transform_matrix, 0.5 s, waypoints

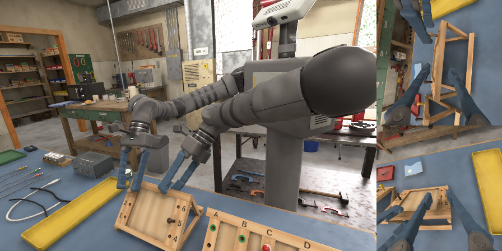R 672 41 127, 37 42 -83, 68 -73 -7, 40. L 557 103 118, 68 3 -74, -65 -45 -61, 50. Camera 668 594 464, -33 -89 -30, -92 37 -8
right matrix: 0.634 0.679 0.371 0.672 0.534 -0.731 0.425 0.041 0.559 -0.071 -0.826 0.127; gripper: 0.040
left matrix: 0.349 -0.649 0.676 0.557 -0.892 -0.451 0.028 0.103 0.287 -0.612 -0.737 0.118; gripper: 0.050

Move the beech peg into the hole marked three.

right matrix: 0.634 0.679 0.370 0.641 0.535 -0.730 0.425 0.023 0.559 -0.071 -0.826 0.206
left matrix: 0.351 -0.648 0.676 0.498 -0.892 -0.452 0.029 0.110 0.286 -0.613 -0.737 0.184
